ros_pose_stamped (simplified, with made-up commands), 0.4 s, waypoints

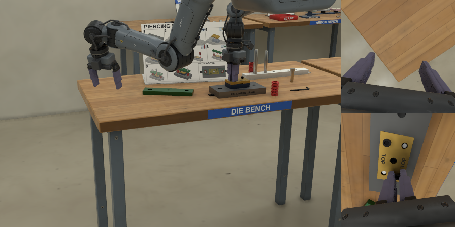R 464 -233 74, 0 1 -100, -100 -9 0, 12. L 558 318 116, 11 -22 -97, -88 -48 1, 94. Base. Camera -956 1050 566, 78 -53 -32, -56 -83 -1
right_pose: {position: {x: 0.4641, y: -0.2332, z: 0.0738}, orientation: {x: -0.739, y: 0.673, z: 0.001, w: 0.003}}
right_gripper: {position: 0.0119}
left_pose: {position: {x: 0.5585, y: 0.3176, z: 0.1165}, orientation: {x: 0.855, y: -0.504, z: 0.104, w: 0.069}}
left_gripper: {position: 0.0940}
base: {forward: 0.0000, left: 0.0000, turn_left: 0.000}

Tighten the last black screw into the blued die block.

right_pose: {position: {x: 0.4642, y: -0.2332, z: 0.0749}, orientation: {x: -0.388, y: 0.922, z: 0.001, w: 0.003}}
right_gripper: {position: 0.0000}
left_pose: {position: {x: 0.5584, y: 0.3175, z: 0.1164}, orientation: {x: 0.855, y: -0.504, z: 0.104, w: 0.069}}
base: {forward: 0.0000, left: 0.0001, turn_left: 0.000}
